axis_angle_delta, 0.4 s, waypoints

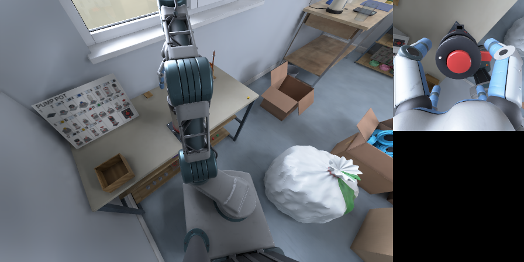R 545 153 389, 0 0 -100, -91 -42 0, 150, tips 0 -85 157, 84 0 158, 0 84 158, -84 0 157. Base. Camera 10 153 784, 53 -8 -84, -14 -99 0

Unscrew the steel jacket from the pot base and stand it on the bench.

position: 0.3 -0.2 -6.6; rotation: 0.14 -0.83 0.54 0.2; gripper: 15.0; thumb: 0.0 0.0 0.1; index: 0.0 0.0 0.0; middle: 0.0 0.0 0.0; ring: 0.0 0.0 0.0
base: 0.0 0.0 0.0
